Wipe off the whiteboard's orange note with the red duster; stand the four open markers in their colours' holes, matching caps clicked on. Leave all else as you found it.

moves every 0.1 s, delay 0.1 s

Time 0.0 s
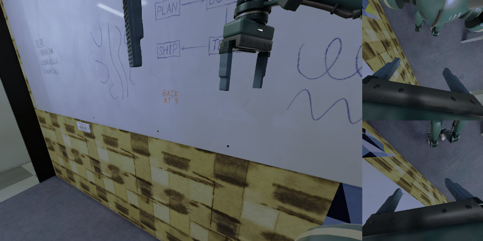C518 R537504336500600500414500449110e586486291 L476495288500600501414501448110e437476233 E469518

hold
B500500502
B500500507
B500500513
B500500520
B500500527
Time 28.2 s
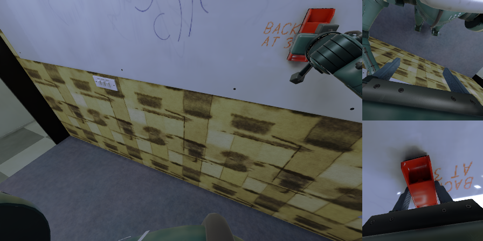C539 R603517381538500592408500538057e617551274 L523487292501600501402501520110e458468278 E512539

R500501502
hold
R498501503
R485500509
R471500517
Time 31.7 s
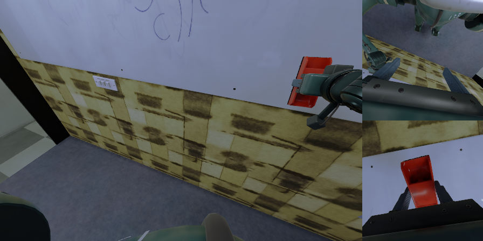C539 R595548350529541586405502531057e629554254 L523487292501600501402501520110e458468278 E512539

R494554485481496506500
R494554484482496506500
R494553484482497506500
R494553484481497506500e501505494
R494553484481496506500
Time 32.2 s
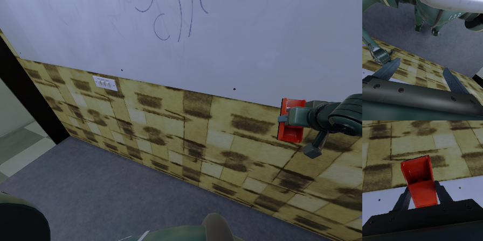C539 R592577341518571568403501524057e630558249 L523487292501600501402501520110e458468278 E512539

R494548484483497505500
R496529490489498503500
R499510497
hold
R500499500
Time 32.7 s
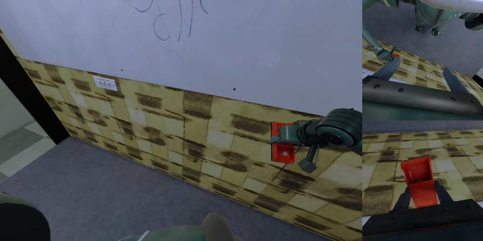C539 R590590337512582556402500520057e629560249 L523487292501600501402501520110e458468278 E512539

hold
R500499500
B500499498
B499498491
B498495480
B497492470
B496490460
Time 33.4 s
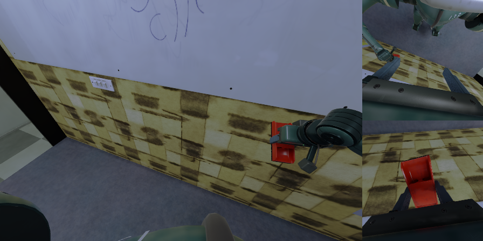C539 R590590337512582556402500520057e630560246 L523487292501600500402501520110e459468278 E512539

B495488451
B495486442
B494484436
B493483430
B492482425
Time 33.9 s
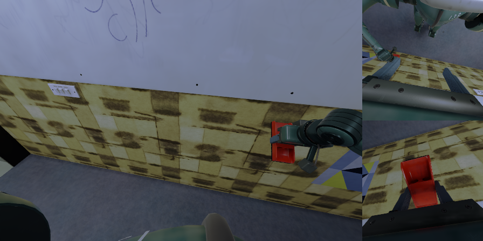C539 R590590337512582556402500520057e631560244 L523488292501600500402501520110e460468279 E512539

B492481421
B492480421
B492480420
B492481421
B492482423
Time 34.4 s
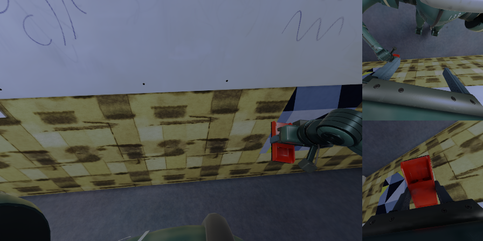C539 R590590337512582556402500520057e631560244 L523488292501600500402501520110e460468279 E512539

B492482426
B493483430
B494484437
B495486444
B495488452
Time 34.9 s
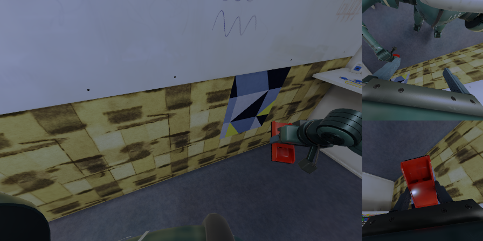C539 R590590337512582556402500520057e630560245 L523487292501600501402500520110e459468279 E512539

B496491462
B497493471
B499496482
B500498492
B501498494
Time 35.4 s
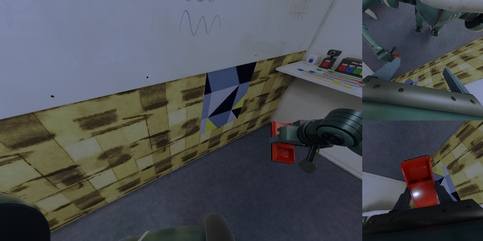C539 R590590337511582556402500520057e629560248 L523487292501600501402500520110e458468278 E512539

B502497487
B503495476
B505492465
B506489456
B508487447
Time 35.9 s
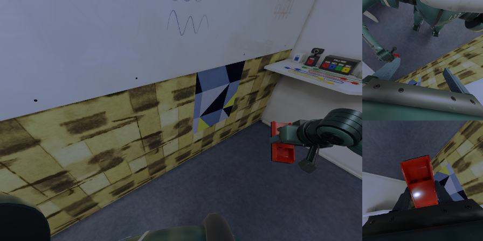C539 R590590337512582556402500520057e631560246 L523487292501600501402501520110e460468279 E512539

B508486439
B509484433
B510483427
B511482424
B511481420
